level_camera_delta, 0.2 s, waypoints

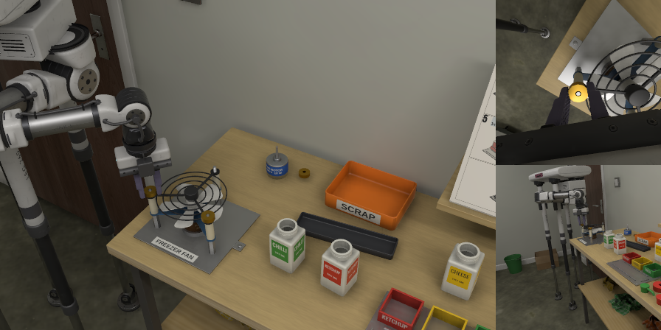R -260 877 968, 0 100 0, 96 0 28, 27. Base. Camera 998, -3 64 76, 100 5 0

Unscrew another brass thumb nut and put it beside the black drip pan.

R501500500500441500474 B500500500
